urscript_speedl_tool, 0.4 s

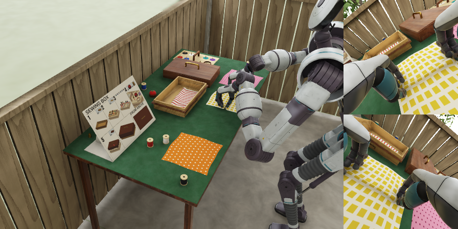R 431 1137 1884, 0 100 0, -89 0 46, 0, tips 21 50 154, 30 71 155, 6 62 155. L 338 1138 1714, 0 100 1, 89 0 -45, 13, tips 21 -34 153, 30 -71 155, 6 -63 154. Base. Camera 1158, 0 58 81, 100 -1 0

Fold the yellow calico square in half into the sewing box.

speedl(in_tool([-0.001, 0.000, 0.000, 0.00, 0.00, 0.00]), a=5) # right
rq_move(254) # right
set_thumb([0.005, 0.039, -0.015]) # right
set_index([-0.001, -0.030, -0.008]) # right
set_middle([0.000, -0.012, -0.006]) # right
speedl(in_tool([-0.001, -0.001, 0.002, 0.00, 0.00, 0.00]), a=5) # left
rq_move(255) # left
set_thumb([0.002, -0.034, -0.008]) # left
set_index([-0.002, 0.023, -0.007]) # left
set_middle([0.000, 0.013, -0.004]) # left
set_base([0.000, 0.000, 0.000])
